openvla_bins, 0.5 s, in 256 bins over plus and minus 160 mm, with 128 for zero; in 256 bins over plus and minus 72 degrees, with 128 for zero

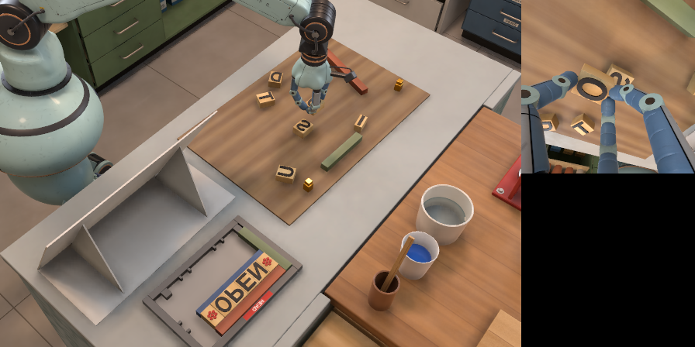R 119 -169 1443, -2 62 78, -70 55 -45, 29, tips 0 -48 147, 9 5 147, -8 5 148. Base. Camera 1116, 1 -62 -79

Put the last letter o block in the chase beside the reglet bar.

91 207 63 129 91 79 26 128 128 128 128 128 128 128 128 128 128 128 128
